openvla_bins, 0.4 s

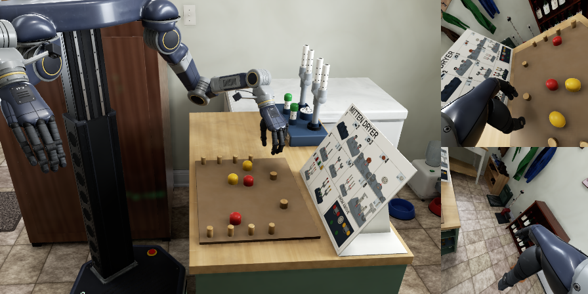R -346 9 783, -1 88 48, 69 35 -63, 96, tips 15 -12 123, 21 106 124, 4 106 125, -13 107 122, -28 104 102. L 169 -1 1355, -1 88 48, -48 -43 77, 48, tips 15 -16 124, 23 -78 125, 7 -79 125, -10 -41 66, -21 -39 60. Base. Camera 756, 1 -88 -48

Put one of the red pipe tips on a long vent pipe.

128 128 128 128 128 128 255 128 128 128 128 128 128 128 128 128 128 128 128 128 128 128 99 155 106 127 178 156 127 128 128 128 128 128 128 128 128 128 128 128 128 128 128 128 128 128 128
